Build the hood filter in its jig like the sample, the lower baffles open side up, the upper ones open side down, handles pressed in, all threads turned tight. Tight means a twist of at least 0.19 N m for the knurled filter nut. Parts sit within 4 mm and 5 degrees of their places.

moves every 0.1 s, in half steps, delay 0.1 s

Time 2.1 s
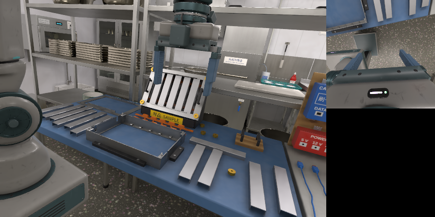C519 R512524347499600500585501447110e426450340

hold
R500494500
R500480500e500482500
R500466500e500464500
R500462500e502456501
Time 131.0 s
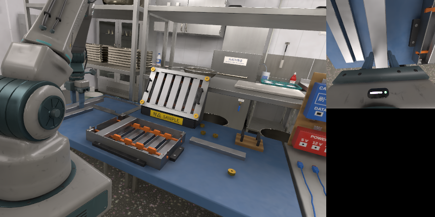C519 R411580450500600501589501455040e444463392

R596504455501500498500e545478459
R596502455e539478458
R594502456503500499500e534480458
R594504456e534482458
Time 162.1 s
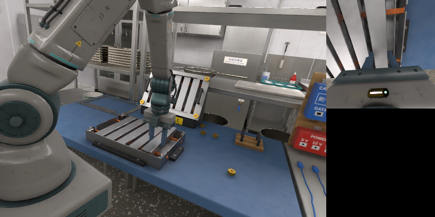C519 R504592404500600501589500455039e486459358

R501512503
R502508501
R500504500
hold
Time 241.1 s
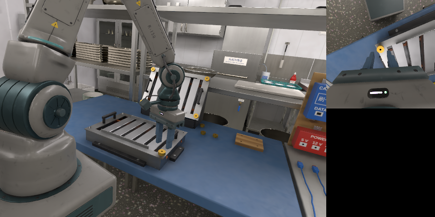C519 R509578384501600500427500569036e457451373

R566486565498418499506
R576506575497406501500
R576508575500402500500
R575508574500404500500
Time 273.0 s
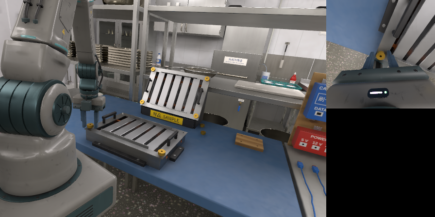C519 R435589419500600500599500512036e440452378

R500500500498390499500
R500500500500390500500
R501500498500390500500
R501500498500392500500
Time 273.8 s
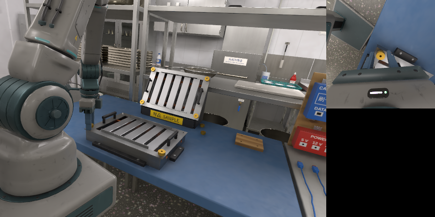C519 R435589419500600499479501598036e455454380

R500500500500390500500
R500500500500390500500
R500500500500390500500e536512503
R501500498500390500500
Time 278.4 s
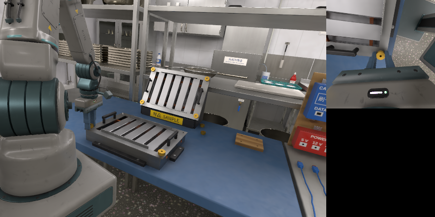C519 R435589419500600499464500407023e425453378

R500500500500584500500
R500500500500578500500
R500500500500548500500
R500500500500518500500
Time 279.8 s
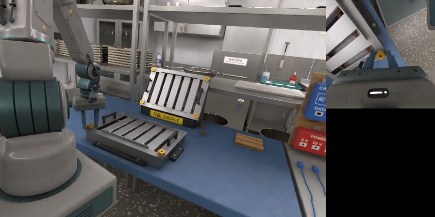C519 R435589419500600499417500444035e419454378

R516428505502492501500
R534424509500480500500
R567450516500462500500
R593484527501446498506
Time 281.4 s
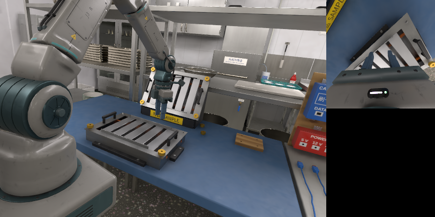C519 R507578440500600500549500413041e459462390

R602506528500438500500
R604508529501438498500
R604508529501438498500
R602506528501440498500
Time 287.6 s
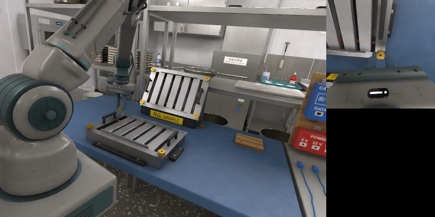C519 R457582461500600500404500528023e472469393

R506510513
R511520525
R509524524499500497500
R505522512
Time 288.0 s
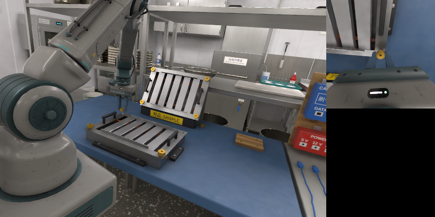C519 R458585464500600499404500528023e473471396

R501518503
R502512501
R501508498
hold
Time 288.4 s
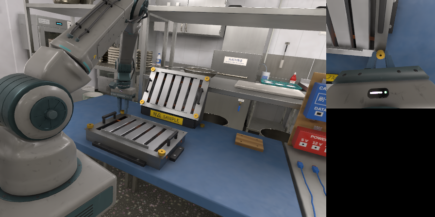C519 R458588465501600500404501528023e473474399

hold
R501504498500546500500e477494503
R501504498500590500500
R501502498500608500500
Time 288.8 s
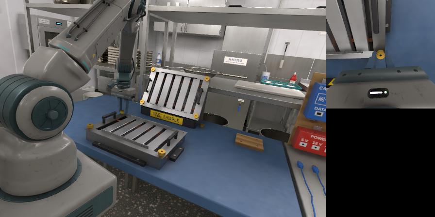C519 R458588465501600499413501549023e471473399

R498502499502610501500
R498502499502610501500
R498502499500610500500
R500502500499610502500
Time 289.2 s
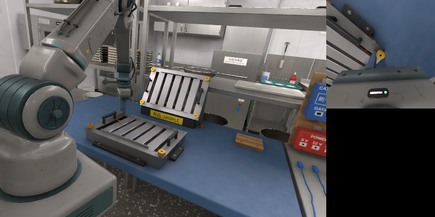C519 R458588465501600499475501597023e463471400

R500502500501610503500
R500502500502610501500e456496507
R500502500500610500500
R500502500500610500500
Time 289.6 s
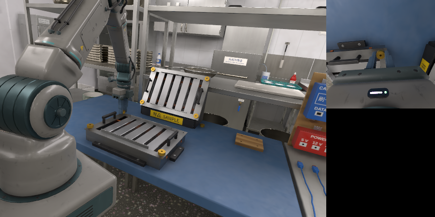C519 R458588465500600499554501584023e455470401

R499502502500610500500
R499502502500610500500
R499502502500610500500
R499502502502610501500
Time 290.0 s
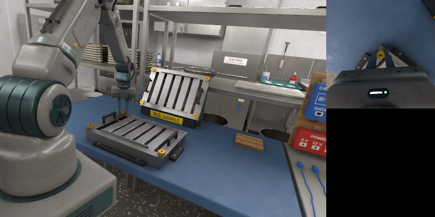C519 R458588465500600499598500518023e447470402

R499502502502610501500
R499504502500610500500
R502504501500610500500
R502504501502610501500e458510508
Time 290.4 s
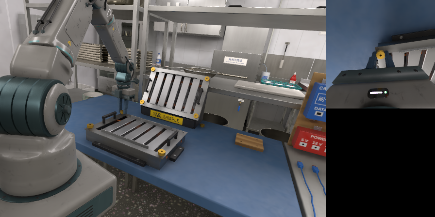C519 R458588465500600499580500440023e439471403

R502504501502610501500
R502504501500610500500
R502504501500610500500
R502504501500610500500
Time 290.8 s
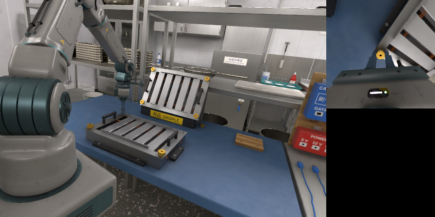C519 R458588465500600499511499401023e430473404

R501504498500610500500
R501504498500610500500
R501504498500610500500
R501504498500610500500e455526509
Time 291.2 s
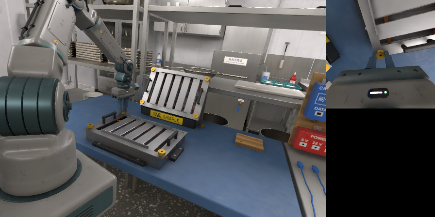C519 R458588466500600500435500424023e422476406

R501504498500610500500
R501504498500610500500
R502504497500612500500
R502504497500610500500
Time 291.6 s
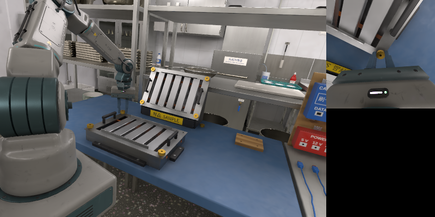C519 R458588466500600500400500496023e413481407

R500504496500602500500
R499504497500564500500
R499504497498524499500
hold
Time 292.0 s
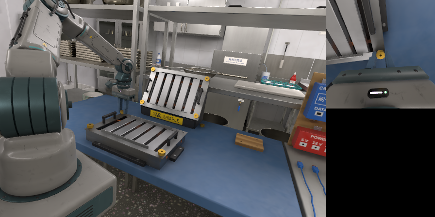C519 R458588466500600500415500552023e408485408

hold
R500500500500500500500
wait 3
R500500500500500500513
hold
hold
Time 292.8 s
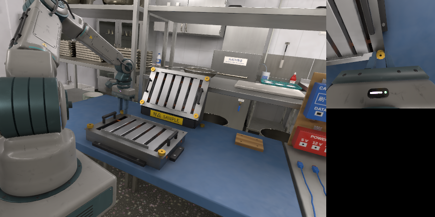C519 R458588466500600500415501553027e407486408

hold
R500500500500496500500
R501502498500462500500
R499502497500420500500
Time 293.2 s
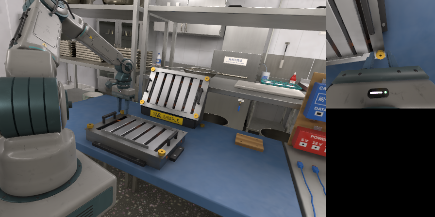C519 R458588466500600500415501552036e408486408

R499502497500396500500
R501500498500390500500
R502500501500390500500
R500498500500390500500
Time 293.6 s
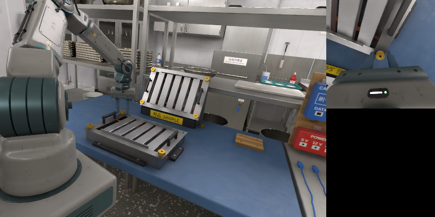C519 R458589465500600500401500485036e414480407

R500498500500390500500e532482493
R501500498500390500500
R500500500500390500500
R500500500500390500500
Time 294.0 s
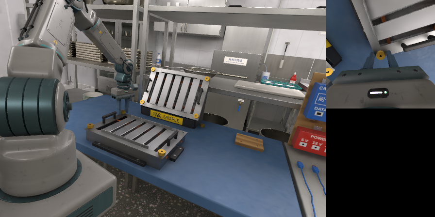C519 R458588465500600500445500417036e422476405

R500498500500390500500
R500500500500390500500
R500498500500390500500
R500500500500390500500
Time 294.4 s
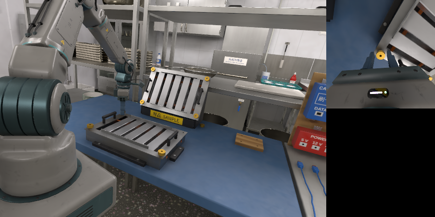C519 R458588465499600500524500403036e431472404

R500500500500390500500
R501500498500390500500
R501498498500390500500
R500500500500390500500
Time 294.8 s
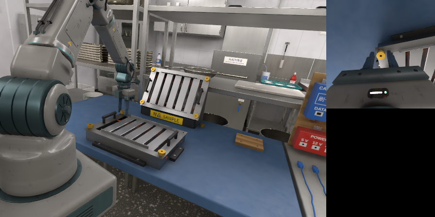C519 R458588465499600500588501453036e440471403

R502500501501390498500e529498498
R502500501501390498500
R498500499500390500500
R500500500498390499500
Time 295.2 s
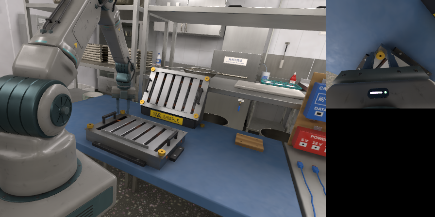C519 R458588465500600499594500533036e447470402

R501500498498390499500
R500500500500390500500
R500500500500390500500
R500500500500392500500
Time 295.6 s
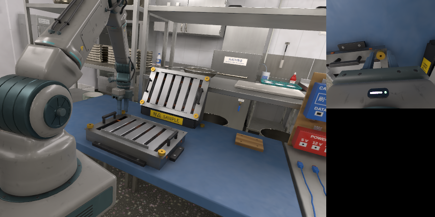C519 R458588465500600499539501592036e456470401

R500500500500392500500
R501500498500390500500
R501500498500390500500e534508494
R500500500500390500500
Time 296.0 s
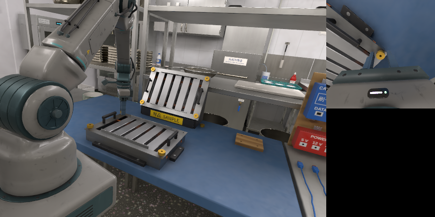C519 R458588465501600499458501591036e464472400

R500500500500390500500
R502500501500390500500
R500500500500390500500
R498500499500394500500e548522494
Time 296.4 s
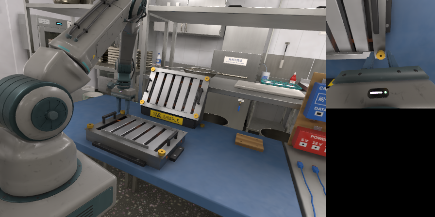C519 R458588465501600499405501530036e473474399

R500500500500428500500
R503500499500470500500
hold
R500500500500500500464
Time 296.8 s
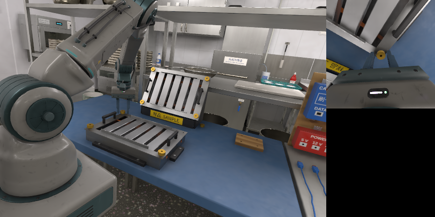C519 R458588465501600500403500477036e479478398

R500500500
hold
hold
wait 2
R500500500500548500500e510506499
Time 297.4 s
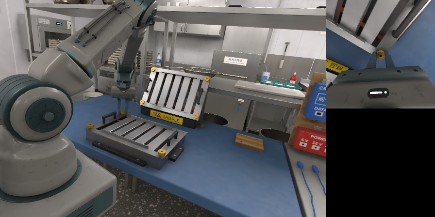C519 R458588465501600500403501477023e479477398

R500500500500594500500
R500500500499610502500
R500500500500610500500
R500500500500610500500
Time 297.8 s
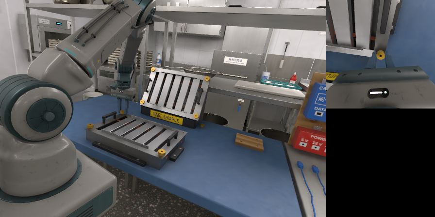C519 R458588465500600499405501531023e477477398

R500500500500610500500
R500500500500610500500
R500500500500610500500
R500500500500610500500
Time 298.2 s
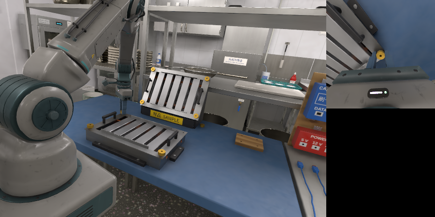C519 R458588465500600499459501591023e469473399

R500500500500610500500
R500500500500610500500
R500500500500610500500
R500500500500610500500
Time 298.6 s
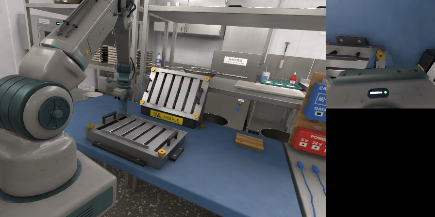C519 R458588465500600499540501592023e461471400

R500502500500610500500
R500502500500610500500
R500502500500610500500
R500502500500610500500
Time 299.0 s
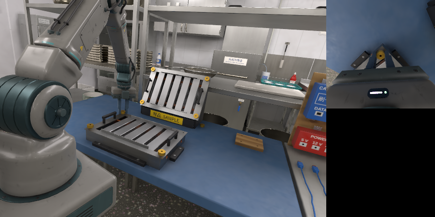C519 R458589465500600499595501532023e453470401

R500502500500610500500
R500502500500610500500
R500502500500610500500
R500502500500610500500
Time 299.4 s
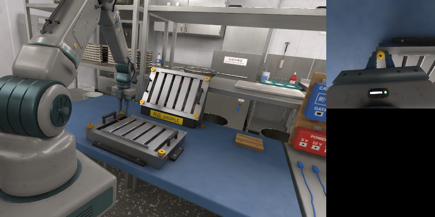C519 R458589465499600499588500452023e445470402

R500502500500610500500
R500502500500610500500e452508506
R500502500500610500500
R500502500500610500500
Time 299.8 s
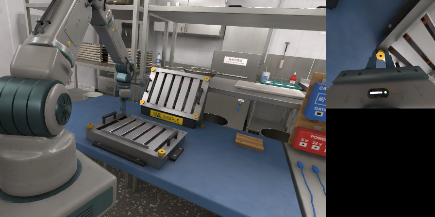C519 R458589465499600499524500403023e436471404

R500502500500610500500
R500502500500610500500
R500502500500610500500
R500502500500610500500
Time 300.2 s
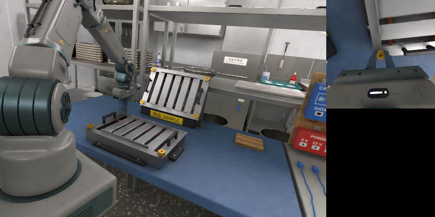C519 R458589465500600500444500417023e427474405

R501502498500610500500
R499504497500610500500e450526510
R499504497500610500500
R499504497498610499500
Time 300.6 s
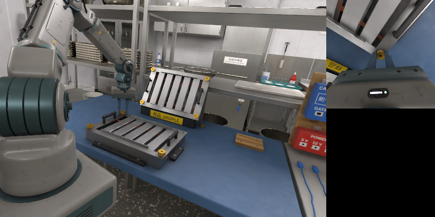C519 R458588466500600500401500485023e418478406

R499504497498604499500
R499504497500564500500
R499504497498522499500
hold
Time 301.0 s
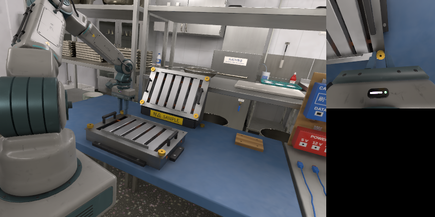C519 R458588466500600500414500552023e411483408

hold
R500500500500500500500
hold
hold
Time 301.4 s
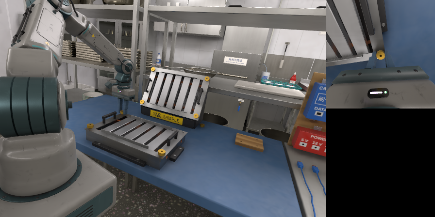C519 R458588466500600500416500554023e411483408

hold
R500500500500498500513
hold
R500500500500500500500
hold
R500500500500496500500
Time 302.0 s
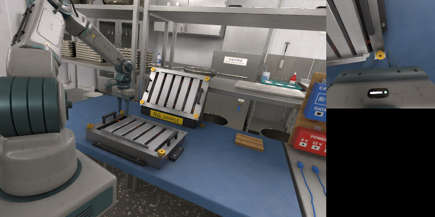C519 R458589466500600500415500553036e411483408

R501500498498462499500
R501502498498418499500
R501502498500394500500
R500500500499390502500
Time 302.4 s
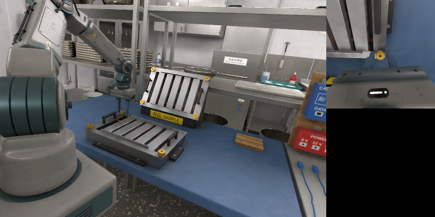C519 R458589465501600499403501525036e414481407

R500498500500390500500
R500498500500388500500
R501498498500388500500
R500500500500390500500
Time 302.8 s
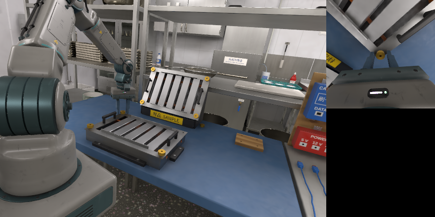C519 R458589465501600500416500445036e423476406

R500500500500390500500
R500500500500388500500
R500498500500388500500e535490495
R501500498500390500500
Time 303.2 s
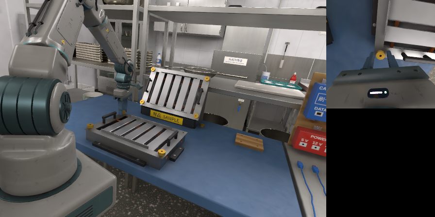C519 R458589465500600500485500401036e432472404

R498500499500390500500
R500500500498390499500
R500500500498390499500
R500500500500388500500
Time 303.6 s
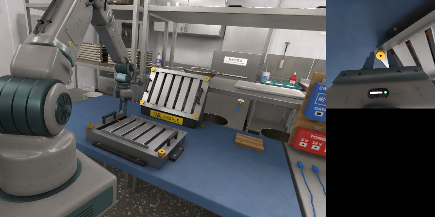C519 R458589465500600500563500422036e439470403

R503498499500388500500
R501498498500390500500
R500500500500390500500
R500500500498390499500
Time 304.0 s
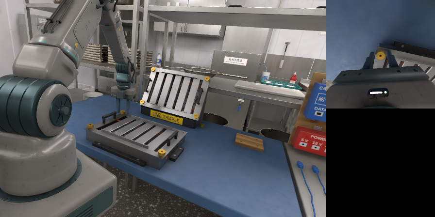C519 R458589465500600500600500495036e448470402

R500500500498390499500
R500500500500390500500
R500500500500388500500
R500500500500388500500
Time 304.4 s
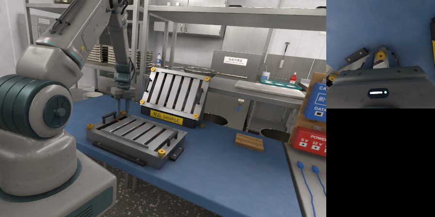C519 R458589465500600499571501571036e457470401

R500500500500390500500e533506496
R501500498500390500500
R500500500500390500500
R502500501500390500500
